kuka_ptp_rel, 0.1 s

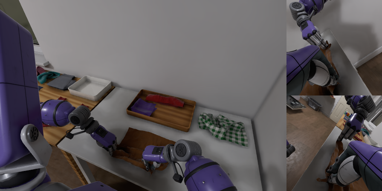R joints 66 72 -42 122 109 -63 -56, 379 -175 843, 0 15 -99, 0 99 15, 0, tips 15 36 125, 24 47 124, 8 48 126, -10 44 55. L joints 100 51 -83 128 86 -47 -18, 366 11 842, 0 -14 -99, 0 99 -14, 0, tips 8 -44 124, 17 -50 125, 7 -45 63, -10 -43 56. Torso joints 342. Base. Camera 88 -302 1468, 71 34 -61, 41 -91 -3

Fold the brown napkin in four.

R: PTP_REL {A1 -0.36, A2 0.17, A3 -0.08, A4 0.03, A5 -0.01, A6 0.29, A7 -0.29}
L: PTP_REL {A1 0.44, A2 0.04, A3 -1.02, A4 0.10, A5 -0.31, A6 0.68, A7 0.21}
